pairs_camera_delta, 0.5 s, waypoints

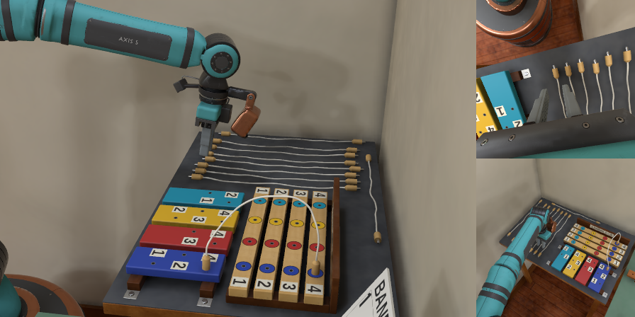R -75 -26 1333, -15 88 45, 17 -42 89, 27. Base. Camera 642, 0 -90 -43

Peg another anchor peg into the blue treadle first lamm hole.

position x=-19 y=+63 z=+38 rotation rx=+0.3 ry=-1.5 rz=+0.4 | base forward=+0 left=+0 turn_left=+0.0
